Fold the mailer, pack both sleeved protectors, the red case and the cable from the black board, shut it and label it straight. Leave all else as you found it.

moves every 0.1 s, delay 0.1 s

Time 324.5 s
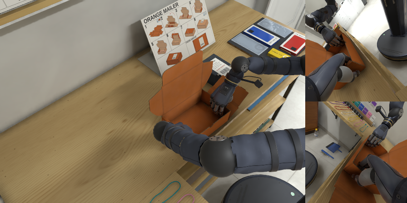C549 R574740446501600499434500425000t515539624i521552625m503551625r488549621l473550610e665701479 L529741403493599510420500440004t516453622i520434624m504434623r488435621l472433609e540642335

R496500504500498501500
Lt502481491r500505498
hold
R500500500500500500500
L501500501501500499500t502484493i500510498m500505499
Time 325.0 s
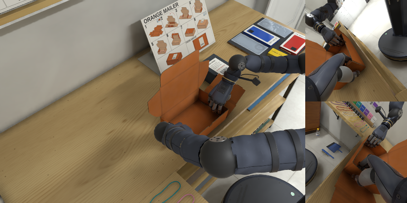C549 R573740448501600499436500423000t515539624i521552625m503551625r488549621l473550610e663701480 L529741403492599509422500437004t515453622i520434624m504434623r487436620l472433609e540642334

L502499504502500493500t501488495i501507498m500503499r501503498
L502498507504500487500t501491497i501505499m500502500r501503499
L502500506507500485500t501492497i500503499m500501500r500502499
L501503503510500485500t501493497i500501500r500501500
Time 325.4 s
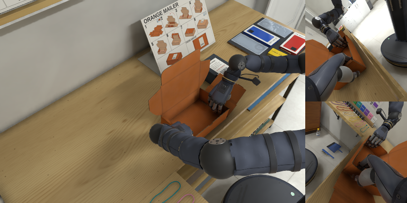C549 R573740448501600500436500423000t514539624i521551625m504551625r488549621l473550610e663700480 L530741405505599514423512437005t515455624i521435624m504435624r488436620l472433609e541646336

L500505500511501486500t501493497m500499500
Ri499485493m501494497r501495497 L500505500511501487500t501493498i500499500r500500501
L501504500507500492500t501494498m500499501
hold
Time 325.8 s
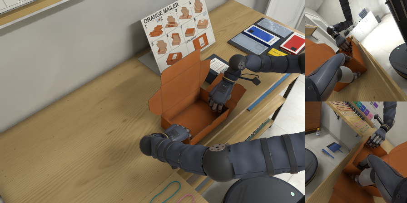C549 R573740448500600500436500423000t514539624i520551625m504551625r488550621l473550610e663700480 L530742406523593528427535442010t515458624i521432624m504434624r488435621l472432609e544658339

L501504500i500501500l501501500
Lm500499500
R499501499 Lt501489496m500500499
Lt503479492i500507499m501503499r500502500l500501500
Lt504470485i500513497m501506498r500503499
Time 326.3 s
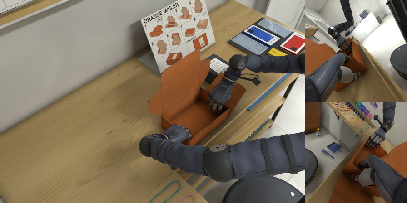C549 R573740448501600500436500423000t514539624i519551625m504551625r488550621l473550610e663700480 L530742406523593528427536442011t515458624i521431624m504433624r488435621l472431609e545659339

Lt504470485
Lr500502499
Rt504529486 L502506500502500498500i499507498m500502499l500502500
L502509500t504472486
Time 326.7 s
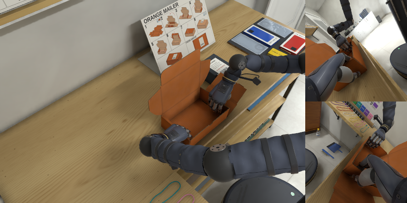C549 R573740448500600500436500423000t514539624i519551625m504551625r488550621l473550610e663700480 L530742406522594528427535441006t515457624i521435623m505436624r487436621l472431609e545658339

L502511500i499507499r500503499
L502513500t504470484i500510498m500503499
L502514500
hold
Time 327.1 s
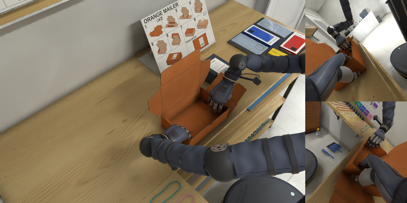C549 R573740448500600500436500423000t514539624i519551625m504551625r488550621l473550610e663700480 L530742406522593528427535441006t515456623i521434623m504436624r487436621l472430609e545659340

hold
L502515500t503474487i499509498m500502499r501502500
L502517500t502480491i500506500m500501500
L503518500t501484493i500503500m500499500r500501500l500502500
L503520500t501487495i500502500
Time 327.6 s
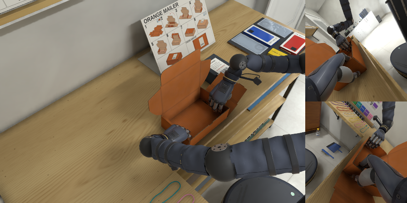C549 R574739448500600500436500423000t514539624i519551625m504551625r488550621l473550610e663700480 L530742406521593529427535441007t516456623i521433624m504435624r488436621l472430609e545659340

Lt501489496i500503500m500499501l500501500
Lt500491497i500503500m500499501r500501500
L503519500t500492497l501501500
Lt500492498i500504500m500499500
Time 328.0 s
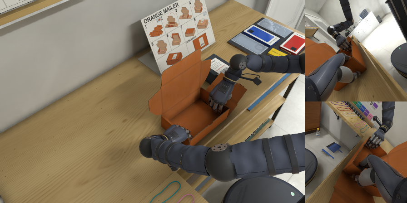C549 R574740448500600500436500423000t514539624i519551625m504551625r488550621l473550610e663700480 L530743406522593529427535442011t516457624i521429625m504434625r487435622l472429609e545660341

Lr500499500
Lt500492498i500504500l500501500
Lm500499500
Lr500501500l500501500
Lt500493498i500503500r500501500l500501500
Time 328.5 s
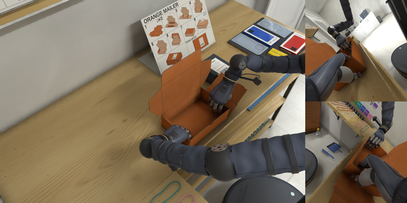C549 R574740448500600500436500423000t514539624i519551625m504551625r488550621l473550610e663700480 L530743406522593530427536442014t515459625i521428625m504433625r487435622l472427609e546661341

Rt505529487r501496498 L502512498t500498499i500501500
L502507498t500501500i500499500r500498500l500499500
L502503498t500502500i500498500m500498500r500497500l500498500
L501497498t500502500i500497500m500497500r500495500l500496500
L501485499t501503500i500497500m500495500r500495500l500496500
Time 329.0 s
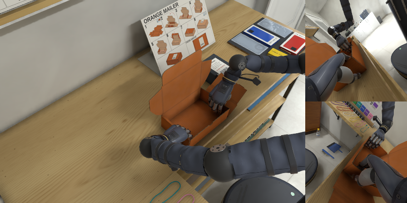C549 R573740448501600499436500423000t515539624i519551625m504551625r488551621l473550610e663701480 L530743406523593529427536442018t515462625i521425625m504432625r487434622l472426609e545660340

L501472500t501520499i500488500m500488500r500489500l500489500
L500466500t501531497i500481500m500481500r500484500l500483499
L500466499t500536497i500479501m500477501r500478500l500480496
Rt504527486i500482491 L500467500t500525499i500481499m500479501l500485495e494475489
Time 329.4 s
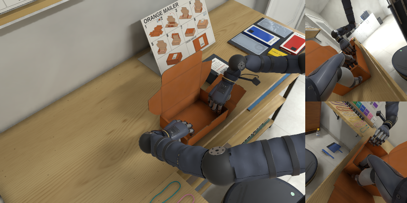C549 R573740448501600499436500423000t515540624i519553625m504551625r488550621l473550610e663701480 L531733406523593529428537442049t516480625i521413626m504419625r487422622l472413609e543653334

L500469500t499511500i500491498m500489500r500488500l500493497
L500481500i500499499m500498499l500499500
Ri497483492 Lt500499501i500502501m500503500l500502501
Li500502500m500503500l500503501
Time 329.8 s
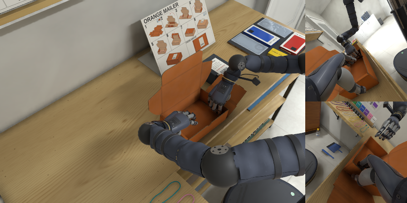C549 R573740448501600499436500423000t516540623i523552625m504551625r488549621l473550610e663701480 L531720406523593529428537442088t515503624i521399626m504401625r487404622l472400605e541643329

Ri496485493r500498499 Li500503499
Rt500529486i493487494
hold
Rt500515494i497493497m500497498r500498499 L501498504498498503500
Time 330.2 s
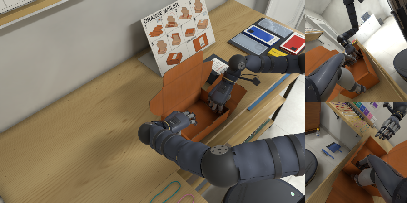C549 R573740448500600499436500423000t518539624i526552625m504551625r488550621l473550610e663701480 L531721406524593529428537442084t515503625i521404626m504403625r487403622l473406607e541644329

R500500500t501499500i504497499m500499500r501500500 L502494513495493507500
Rt501497500i505499499m500501500r500502500l500502500 L504490519494490510500
R501499500t500497500i503501499m500503500r500504500l500503500 L505489520493489512500
R501489500t500497500i502503500m500504500r500505500l500505500 L506491521493489512500
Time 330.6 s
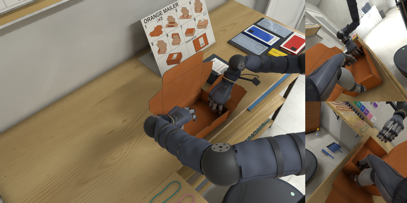C549 R573740447501600499436500423000t519537624i527553625m504551625r488550621l473550610e663701480 L531718410513596525430527434084t515503625i521404625m504404625r487403622l473406607e540638328

R500471500t499493500i502510500m500510500r500511501l499511500 L507493523493489512500
R502460499t498485500i498515500m500517500r500516501l500520500 L510500526494491511500
R508458497t498478500i496518500m500519500r500518501l498524500 L514512530496493508500
R518465494499502501500t498478500i495521500m500520500r500520501l499521501 L516526529497495505500
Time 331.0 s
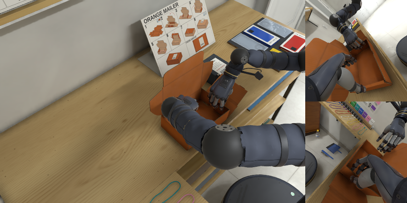C549 R573729447500600500436500423018t517529624i529562625m504562625r488562621l472562610e662699482 L533716420493599515439507421084t515503625i521404625m504404625r487403622l473406607e539626334

R529477492499506505500t499486500i497517500m500516500l501514500e532502500 L515537522
R533489493498509508500t499494500i496510500r500512500e548505494 L510544512
R529496496496512510500i497504500l501505499 L505548504501500501500
R522500499496514511500 L502541501
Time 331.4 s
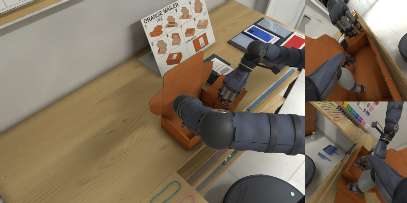C549 R584718445493600498430494429060t515509624i523584625m504584625r488582622l473584610e673699483 L539731430488599511442502418084t515503625i521404625m504404625r487403622l473406607e540633347

R518502502497514512500 L500526499
R516502503497514512500 L500515500
R517503503496514512500 L500512500
R516503503496514512500 L500513498
